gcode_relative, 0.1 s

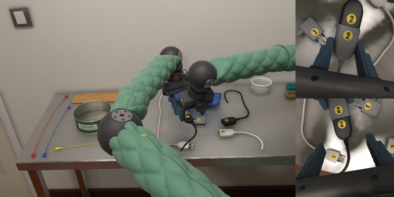R 714 -146 908, 32 -13 -94, -37 -93 0, 71. L 793 -178 874, -38 15 -91, 36 93 0, 37. Camera 91 549 1564, 66 -53 -53, -66 -74 -9

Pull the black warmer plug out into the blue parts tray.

T1 G91 G1 X2.3 Y-1.0 Z-5.5 A0.0 B0.0 C0.0 S63.1
T2 G91 G1 X-0.2 Y0.2 Z0.0 A0.0 B0.0 C0.0 S21.4
